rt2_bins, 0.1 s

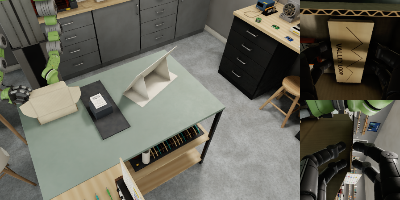R 588 -100 1083, 41 91 -2, -11 7 99, 11, tips 19 -14 145, 18 13 144, -18 11 144, -18 -14 145. L 568 44 881, 17 -2 -98, 2 100 -1, 69, tips 18 43 147, 18 -42 147, -18 -42 146, -18 42 146. Base. Camera 1736 39 2075, -57 34 -75, 50 86 1

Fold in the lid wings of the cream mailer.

0 124 118 130 136 133 128 190 128 127 128 128 130 128 128 128 128 128 128 128 128 128 128 128 128 128 103 128 128 128 128 128 128 128 128 128 128 128 128 128 128 128
